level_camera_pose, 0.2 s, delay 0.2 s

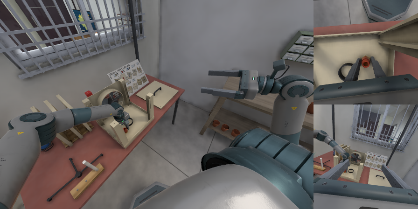R 233 268 408, -84 23 50, 49 -9 87, 128. L -251 747 431, 0 100 1, -54 1 -84, 41. Base. Camera 774, 0 72 69, 100 0 0
R558567352416523550549491587128 L437687358500600501446501416041 B500500500

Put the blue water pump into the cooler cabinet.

L437682358500600501446501416041
